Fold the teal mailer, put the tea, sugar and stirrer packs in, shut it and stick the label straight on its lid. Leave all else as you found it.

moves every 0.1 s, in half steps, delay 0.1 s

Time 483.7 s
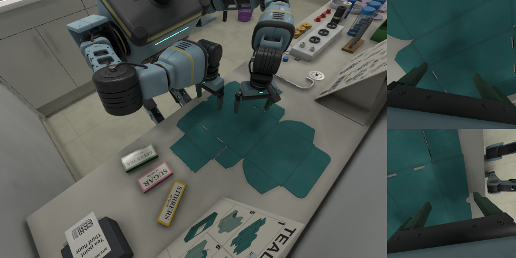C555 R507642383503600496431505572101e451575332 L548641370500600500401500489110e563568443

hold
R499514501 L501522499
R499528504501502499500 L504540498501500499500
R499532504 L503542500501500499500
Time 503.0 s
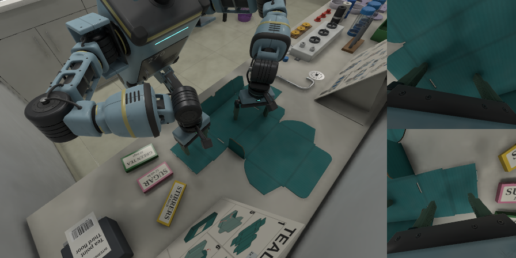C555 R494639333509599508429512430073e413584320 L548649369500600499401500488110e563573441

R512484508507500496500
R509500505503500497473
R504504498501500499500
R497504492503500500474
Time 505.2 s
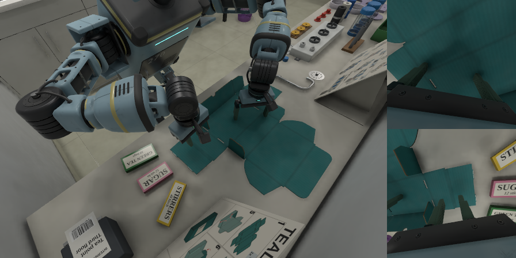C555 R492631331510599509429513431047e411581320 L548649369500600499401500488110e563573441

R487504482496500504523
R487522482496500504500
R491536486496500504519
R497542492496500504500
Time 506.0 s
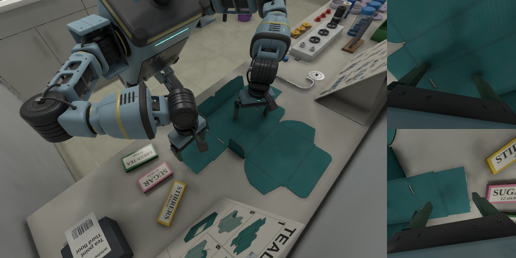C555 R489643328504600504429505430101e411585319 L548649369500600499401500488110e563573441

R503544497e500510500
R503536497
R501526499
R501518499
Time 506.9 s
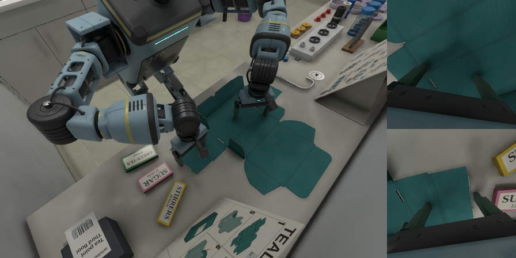C555 R489650328503600502429503430101e412587320 L548649369500600499401500488110e563573441

R514510511
R519510515
R519510515
R514506511
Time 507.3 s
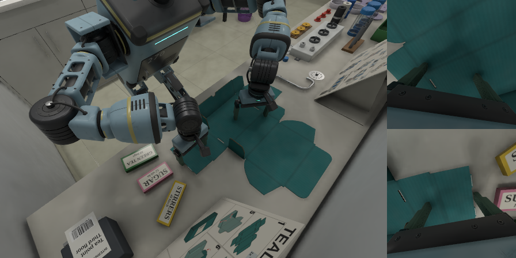C555 R490650329502600502428503430101e414587320 L548649369500600499401500488110e563573441

R513502510
R513490510
R514476511
R517460517
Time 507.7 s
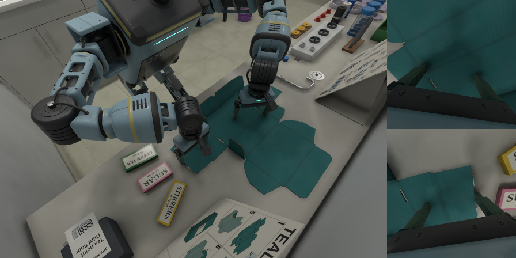C555 R491649329502600502428503430104e415586320 L548649369500600499401500488110e563573441

R520458519503498497506
R509488505
R494524492
R491544486
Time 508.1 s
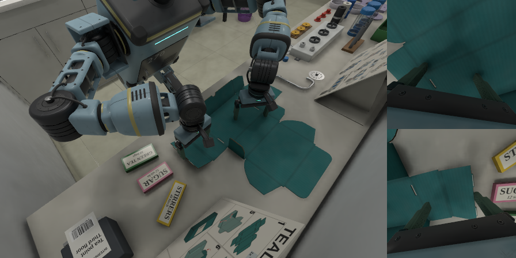C555 R491643330502600502429503430102e414586320 L548649369500600499401500488110e563573441

R497542492
R506524500
R510504507e506494500
R513484510503500497500e500486500
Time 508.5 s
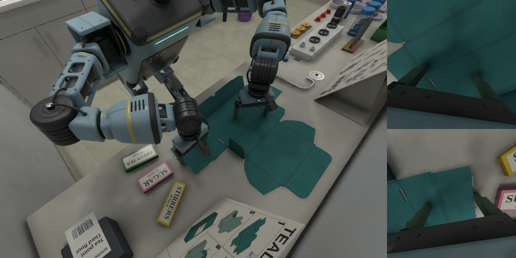C555 R490650329503600502429504430102e414588320 L548649369500600499401500488110e563573441

R514466511507500493488
R516456515510500493500
R522456521511498491474
R526462525510498490500
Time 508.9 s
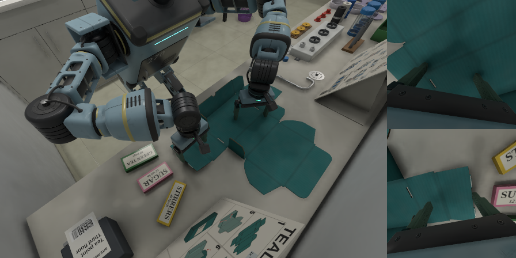C555 R491642329505600505428507431090e412584320 L548649369500600499401500488110e563573441

R530474529511498488469
R522490518511500491500
R513502507508500494472
R503504500504500496500
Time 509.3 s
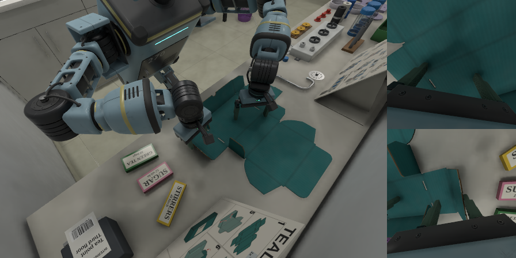C555 R495637334510599510429515431046e413584320 L548649369500600499401500488109e563573442

R498504496503500497474
R493504487
R490506485
R494506489
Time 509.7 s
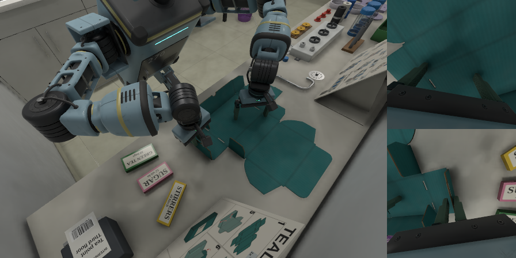C555 R493637332512599511430517431013e411585320 L548649369500600499401500488109e563573441

hold
hold
R501502499500500500487
hold
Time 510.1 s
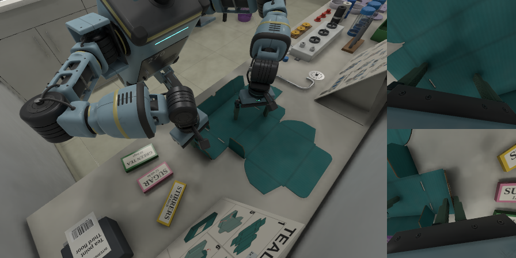C555 R493638332512599512430517431011e410585320 L548649369500600499401500488109e563573441

hold
hold
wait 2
R504492498499500504500
R509478503494500506500
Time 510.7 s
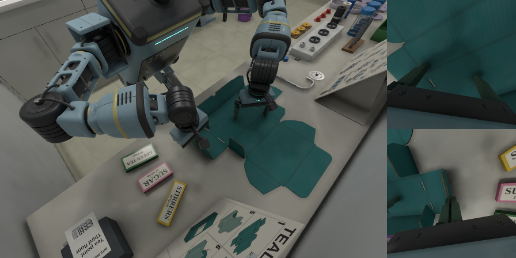C555 R493637332513598512430517431003e410585320 L548649369500600499401500488109e563573441

R516460512492500509500
R525448521489500512500e548456507
R538444533486500514500
R546450541486500514500
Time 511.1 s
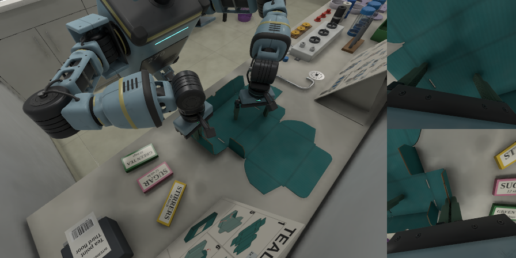C555 R496628335505600505429507430003e421576321 L548649369500600499401500488109e563573441

R549462547489500512500
R545476543493500507500
R530490526
hold
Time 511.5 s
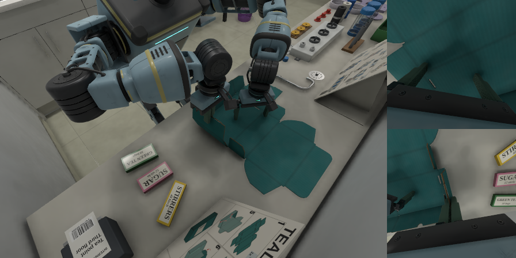C555 R505620344496600496428494430003e435571326 L548649369500600499401500488109e563573441

hold
hold
R503502500501500499514
hold
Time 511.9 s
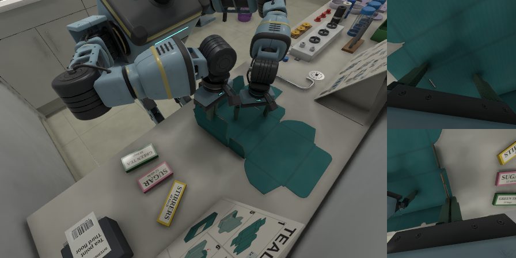C555 R506620345496600497428495430003e435571325 L548649369500600499401500488109e563573441

hold
hold
R501500496500500500524
R494484489503500497500
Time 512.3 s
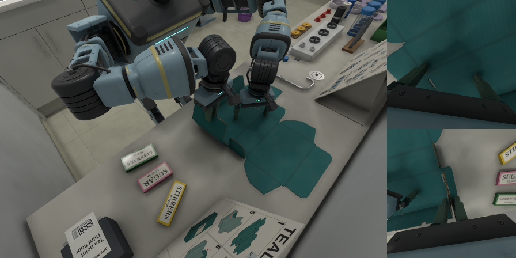C555 R506620345497600497428496430023e435571325 L548649369500600499401500488109e563573441

R488466483506500494526 L500530503
R490464485 L504496507
R497474492501498499500 L510456515501494499491
R511490505499494499500 L512422531499472499500
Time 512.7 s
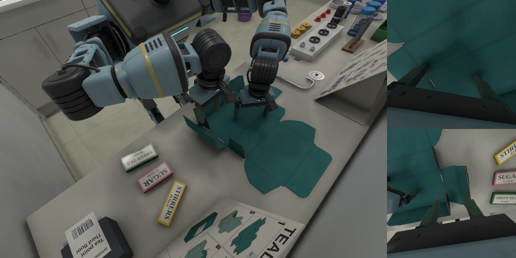C555 R504614342500600499428500430056e430569325 L549648370500600500401500488110e564570443

R523504516496488496505e517494505 L505416549499448499480e513434556
R533518523496482493500e524500506 L503438561499432499500e513440559
R540522524496480490505e527508506 L502456562499426499489
R549528530494476489500e536510509 L500464564497424500500e520474563
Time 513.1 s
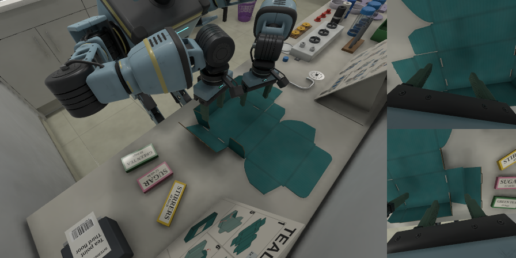C555 R509615346504600497436500423066e435570326 L550633381502600499413501450083e567558456

R553532534491472489500 L499464562496424499488e524488564
R555552535491472489500 L496472562497422500500e527506562
R550570534493476490504 L489480561496422502489e526510560
R533588523496486493500 L479496563496422502500e525524552
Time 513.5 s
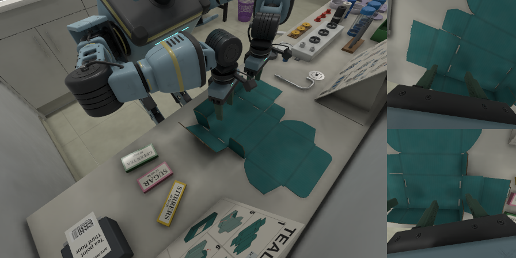C555 R521624353513599493452500412070e444574328 L549626394503600497454498411060e573558469

R517590511498494496500 L473504560497424500489e520516546
R504586504 L469514562496422502500e514512541
R501572501 L466516562496422502489e512512539
R500560503 L465516563496424502500e509508537
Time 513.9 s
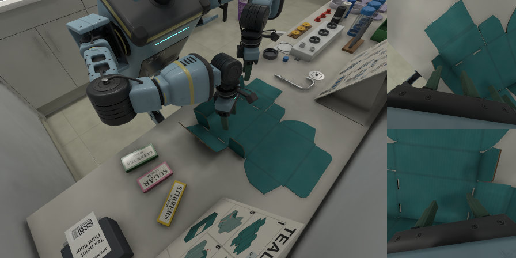C555 R524642355515599492456499410070e447583328 L544627408505600495510494401037e576561479

R500550500 L466520562494424503490e508514532
R500536500 L469532556493426502500
R500528500 L476550549493432502500
R500530500 L492564526496458502500
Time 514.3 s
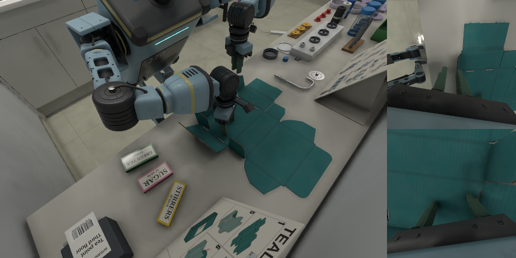C555 R524649355516598492456500410070e447586328 L536633420507599493560490421022e578564485

L506566503497484500500
L508544494
hold
L503502497
